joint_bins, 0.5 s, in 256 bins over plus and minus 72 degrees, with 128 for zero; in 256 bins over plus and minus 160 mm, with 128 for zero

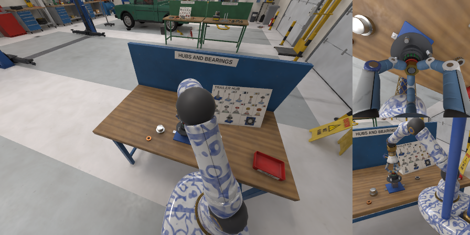R joints -41 34 -35 97 22 56 101, 521 125 157, 0 0 -100, -23 -97 0, 24, tips 0 -20 133, 17 11 133, -18 9 133. Torso joints 578. Base. Camera 18 156 760, 67 4 -75, 6 -100 0

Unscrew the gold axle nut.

146 123 154 128 110 125 32 12 128 134 124 120 124 121 135 123 121 128 128 128 128
